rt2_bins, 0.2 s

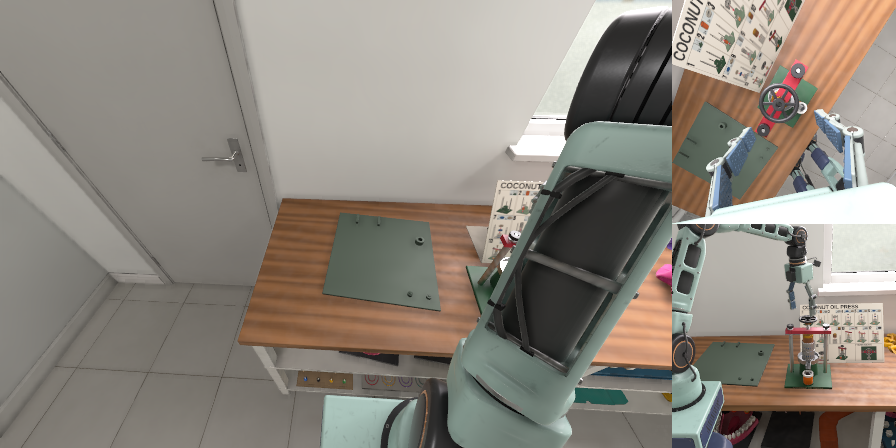R 449 -357 329, 5 -7 -100, -73 -69 1, 102. Base. Camera 1 139 738, 70 4 -71, 6 -100 0

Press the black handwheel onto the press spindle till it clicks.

0 110 144 149 128 127 138 3 128 128 128
